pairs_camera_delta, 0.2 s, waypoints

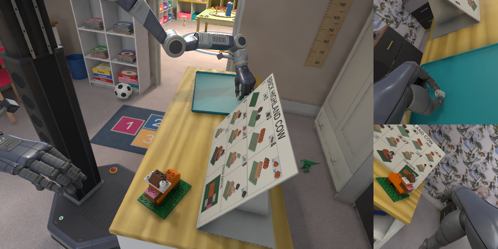R -270 122 450, 37 82 45, 91 -22 -34, 96, tips 15 -12 123, 21 106 124, 4 106 125, -13 107 122, -28 104 102. L 247 -132 1003, -6 80 60, -37 -58 73, 2, tips 15 -34 124, 16 -60 125, 7 -44 71, -10 -41 63, -21 -40 57. Base. Camera 1311, 6 -79 -61

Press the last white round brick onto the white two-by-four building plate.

R: position x=+0 y=+0 z=+0 index index_x=+0 index_y=+0 index_z=+0 ring ring_x=+0 ring_y=+0 ring_z=+0 | L: position x=-8 y=-18 z=-32 rotation rx=+0.0 ry=+0.3 rz=+0.4 grip=-2 thumb thumb_x=+1 thumb_y=-13 thumb_z=-4 index index_x=+2 index_y=+13 index_z=-4 middle middle_x=+0 middle_y=+0 middle_z=-2 ring ring_x=+0 ring_y=+0 ring_z=-2 little little_x=+0 little_y=+0 little_z=-1 | base forward=+0 left=+0 turn_left=+0.0
